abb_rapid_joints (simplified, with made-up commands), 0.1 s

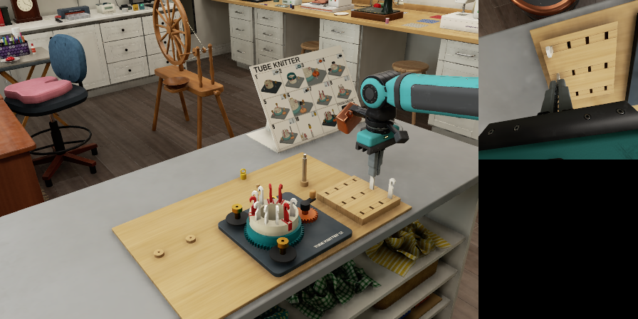R joints 8 -14 114 0 79 -4, 510 -59 86, 0 0 -100, 6 100 0, 4. Camera -82 839 674, 71 -54 -46, -63 -78 -5
MoveAbsJ [7.6,-13.6,114.3,0.2,79.3,-4.2], v10, fine, tool0;
g_MoveTo 4.0;

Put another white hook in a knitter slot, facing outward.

MoveAbsJ [7.0,-13.8,111.2,0.2,82.6,-4.6], v150, fine, tool0;
g_MoveTo 0.0;
